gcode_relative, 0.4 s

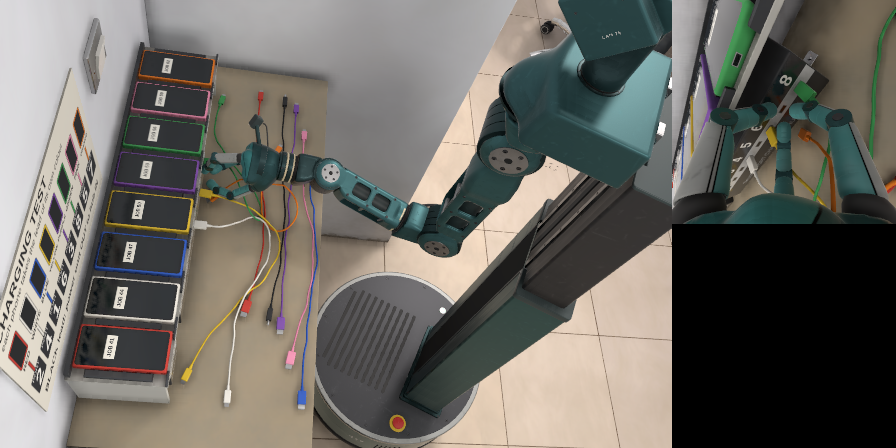R 572 101 68, 80 27 -53, -48 -24 -84, 19, tips 0 -18 151, 14 8 151, -15 9 152. Base. Camera 205 733 1228, 7 -49 -87, -89 -41 17

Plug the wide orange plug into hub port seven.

G91 G1 X-2.6 Y-0.1 Z-0.1 A0.0 B0.0 C0.0 S24.8
M100 (thumb) 0.0 -0.5 1.0
M100 (index) 0.9 0.8 1.1
